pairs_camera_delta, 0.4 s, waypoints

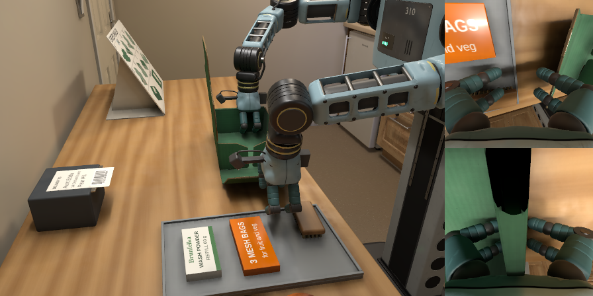R 75 -45 1100, 2 90 44, -9 -44 90, 23, tips 19 -20 109, 19 19 109, -19 20 109, -19 -20 109. L 102 101 715, -1 75 67, -10 -66 74, 47, tips 19 32 115, 19 -32 116, -19 -32 115, -19 32 116. Base. Camera 1322, -2 -90 -44

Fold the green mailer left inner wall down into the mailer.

R: position x=+0 y=+8 z=+5 rotation rx=+0.2 ry=+0.1 rz=-0.2 grip=+1 thumb thumb_x=+0 thumb_y=+0 thumb_z=+0 index index_x=+0 index_y=+0 index_z=+0 middle middle_x=+0 middle_y=+0 middle_z=+0 ring ring_x=+0 ring_y=-1 ring_z=+0 | L: position x=-1 y=-33 z=+31 rotation rx=+14.6 ry=-0.8 rz=+1.2 grip=+1 thumb thumb_x=+0 thumb_y=+1 thumb_z=+0 index index_x=+0 index_y=-1 index_z=+0 middle middle_x=+0 middle_y=+0 middle_z=+0 ring ring_x=+0 ring_y=+0 ring_z=+0
